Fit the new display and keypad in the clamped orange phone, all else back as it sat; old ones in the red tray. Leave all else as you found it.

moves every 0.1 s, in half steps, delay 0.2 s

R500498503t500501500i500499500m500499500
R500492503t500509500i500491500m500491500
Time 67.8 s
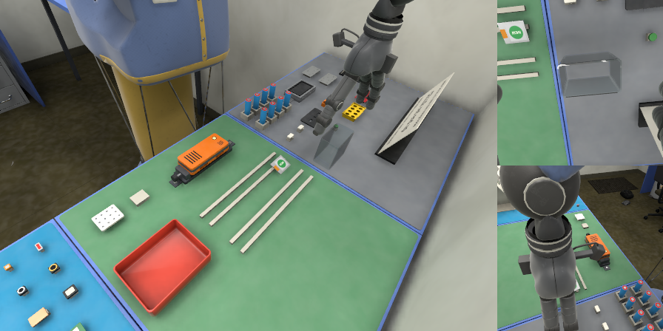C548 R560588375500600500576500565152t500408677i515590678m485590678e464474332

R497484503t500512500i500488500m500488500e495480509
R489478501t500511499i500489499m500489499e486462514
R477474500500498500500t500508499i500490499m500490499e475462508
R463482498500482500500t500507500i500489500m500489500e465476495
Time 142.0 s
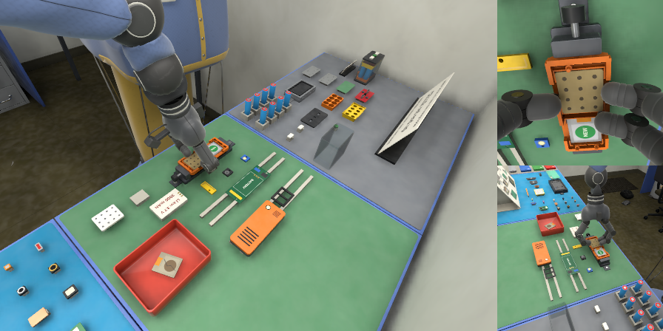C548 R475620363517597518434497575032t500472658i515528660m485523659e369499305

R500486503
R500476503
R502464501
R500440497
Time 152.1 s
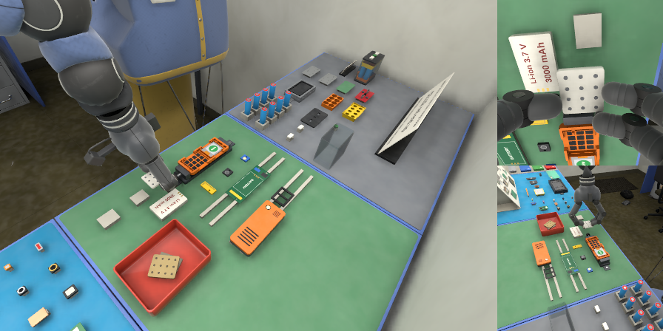C548 R461614349515598516434497575031t500472659i515528661m485523659e350502310

R548508552e562496483
R526520529e530510488
R510520513
R502512504
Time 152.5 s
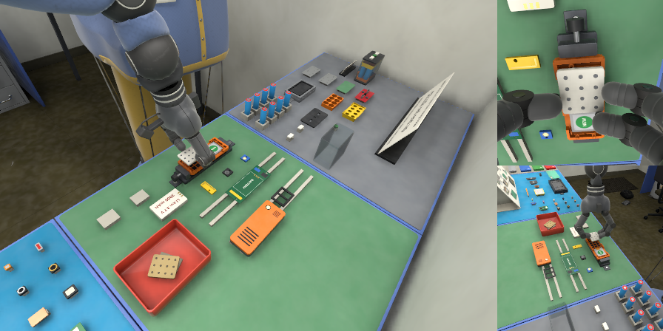C548 R474614362515598517434497575031t500472659i515528661m485523659e368498306

R500504503501500498500
hold
hold
hold
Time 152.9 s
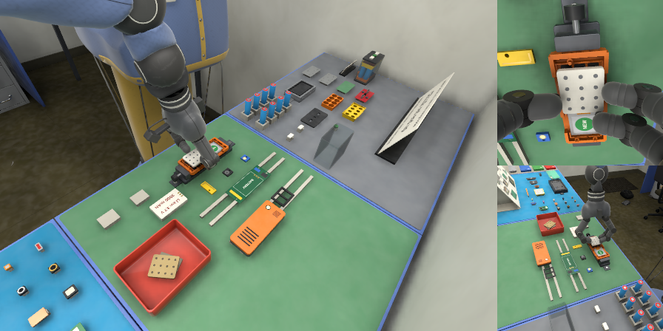C548 R475617363515597518434497575031t500472659i515528661m485523659e369500305

R500500503
R502502501500498500500
R502504501
R500506503
R500508503
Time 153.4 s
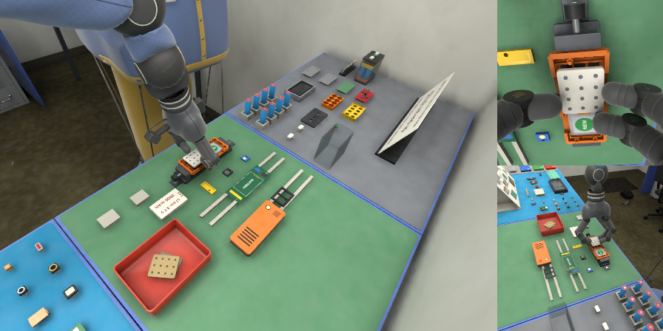C548 R475618363515597518433497574031t500472659i515528661m485523659e369501305

hold
R499502502
R499502502
R500504503
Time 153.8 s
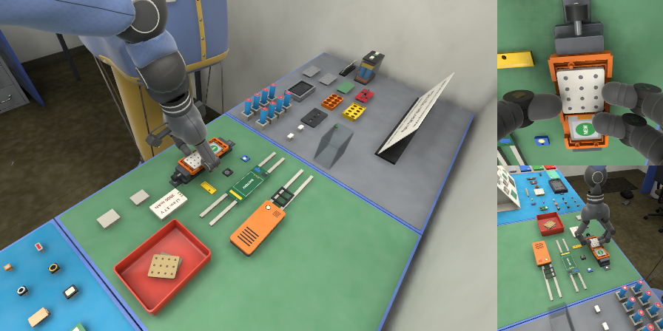C548 R475619363515597518433497574031t500472659i515528661m485523659e369502305

hold
hold
R500498503
R500492503
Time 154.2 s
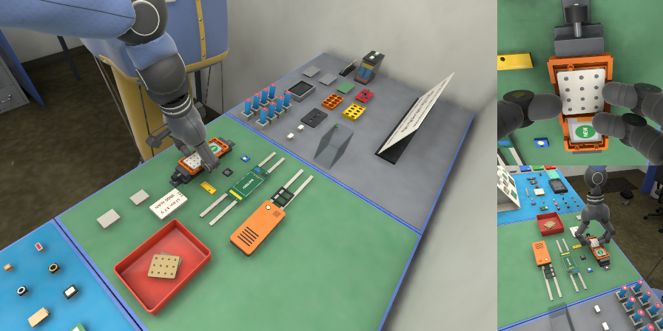C548 R475620363515597518433497574031t500472659i515529661m485523659e369502304

R500486503
R500488503
hold
R500496503
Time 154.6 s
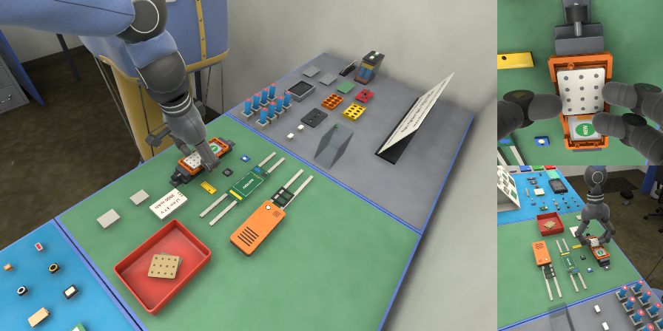C548 R475618363515597518433497574031t500472659i515528661m485523659e369501305

hold
hold
R500500503502498504500
R503500503505496507500
R503502503
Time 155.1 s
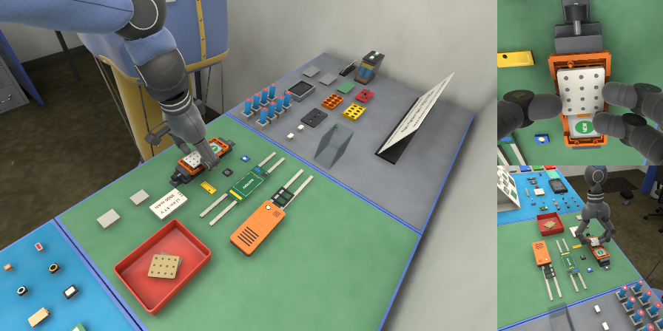C548 R475618363513597519432495573031t500472659i515528661m485523659e370501305

R500504503502498501500
hold
R499502502i500492497m500499500
R500502503
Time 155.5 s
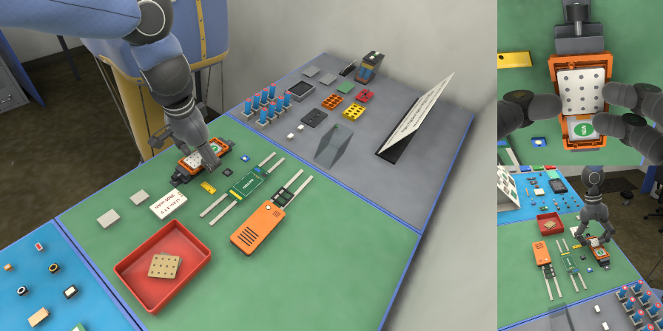C548 R475619363512597521431493572031t500472659i515528661m485523659e371502304

R500504503
hold
hold
hold
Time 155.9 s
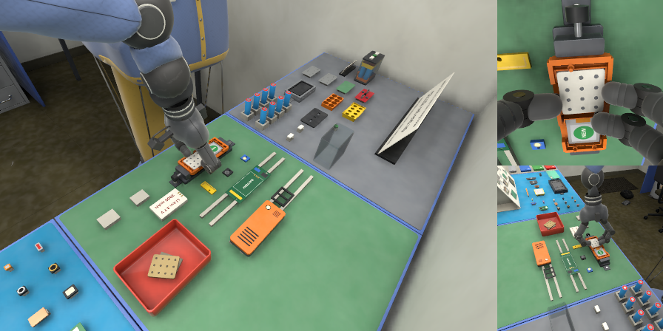C548 R475620363512597521431493572030t500472659i515528661m485522659e371502304

Rt500502499i500496499
R502496501t500501500i500499500
Rt500498500i500502500m500502500
Rt500497500i500503500m500503500
Rt500495500i500505500m500505500
R500496503t500493500i500507502m500510501
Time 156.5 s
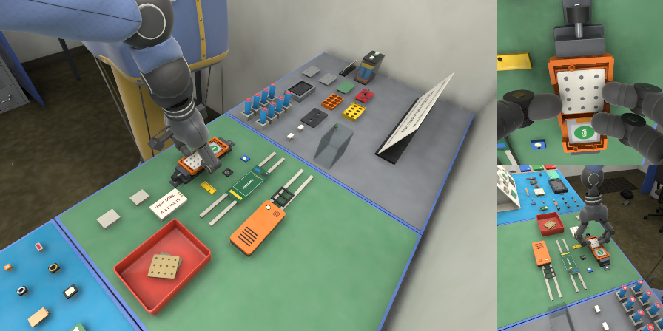C548 R475620363512597521431493572033t500471659i515530661m485523659e371502304

R500490503i500504500m500510501
R502482504i500502499e493488505
R510472500m500504501
R523466493499500502500
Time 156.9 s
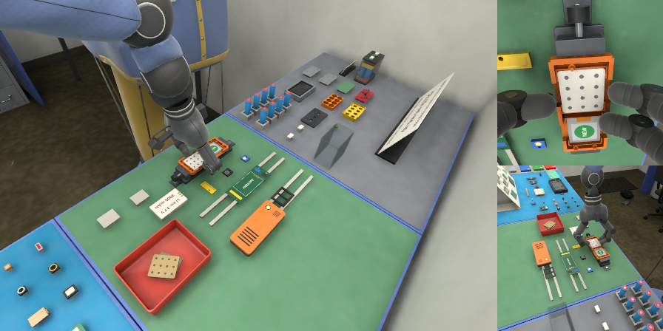C548 R475619363512597521432493573046t500465659i515535662m485532659e371500305

R550476479491494505500e562482496
R574492469483488512500e620476494
R590504465480488515500e650470502
R597506463479488514500e649466512
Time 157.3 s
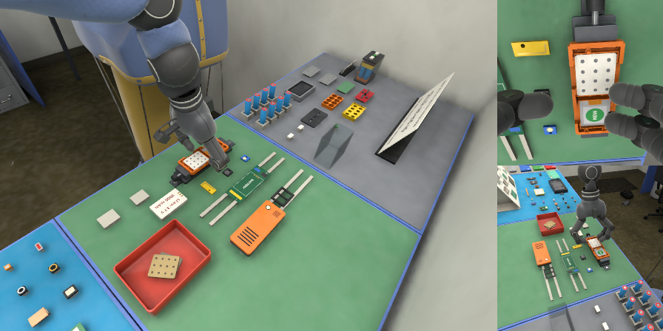C548 R485614358507599515428494570048t500464659i515535660m485534660e386495304

R598506461477486512500e647470521
R601504458477486512500e647474528
R602506456477486512500e648480537
R598508458476486511500e641482545
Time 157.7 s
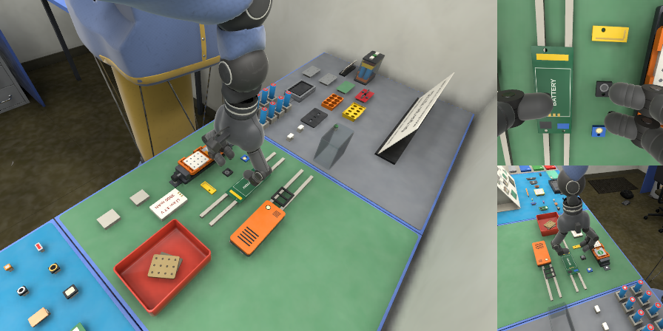C548 R504616349497600503423496564048t500464659i515535660m485534660e419488308

R586512464477488510500
R557518477485492506500
R530522488492496504500
R511520493
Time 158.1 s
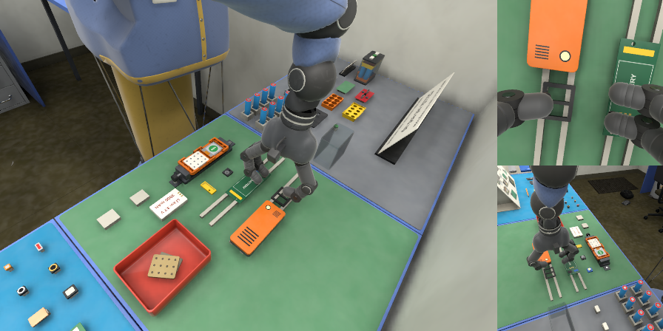C548 R523618340488599488418497557048t500464659i515535660m485534660e444486316

R503514500
hold
hold
hold
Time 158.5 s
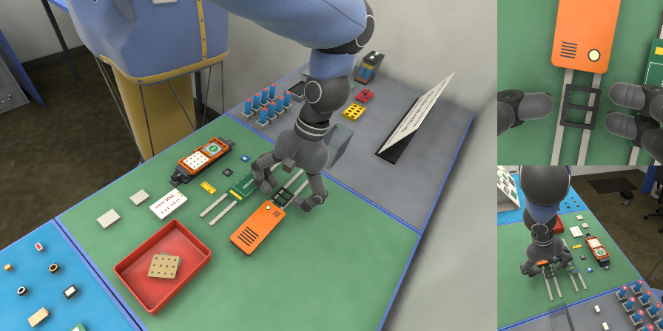C548 R526623338487598485417498556048t500464659i515535660m485534660e447488317

hold
R500504503t500501500i500499500m500499500
R500510503t500502500i500498500m500498500
R500510503t500503500i500496500m500497500
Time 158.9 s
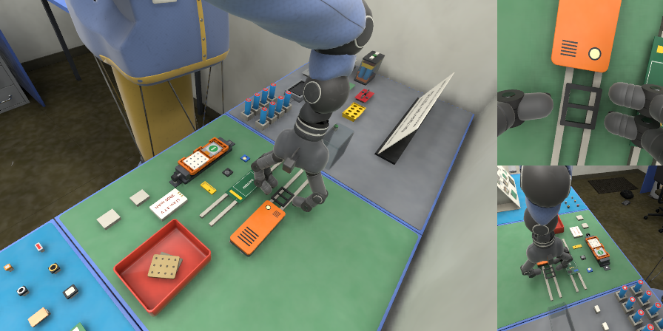C548 R526623338487598485417498556048t500464659i515535660m485534660e447488316

R500506503t500501500i500499500m500499500
Rt500502499i500498499m500498499
Rm500499500
R499498502t500504499i500498499m500498499
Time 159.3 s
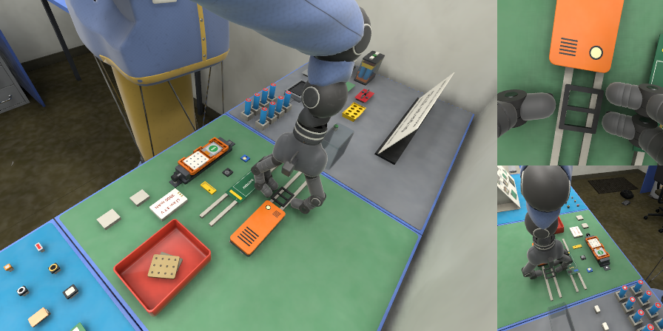C548 R526625338487598485417498556042t500467658i515532660m485532660e448490316

Rt500502500i500498500m500498500
Rt500502500i500499500m500499500
Rt500503500i500498500m500498500
Rt500504501i500493501m500496501
R500496503i500491501
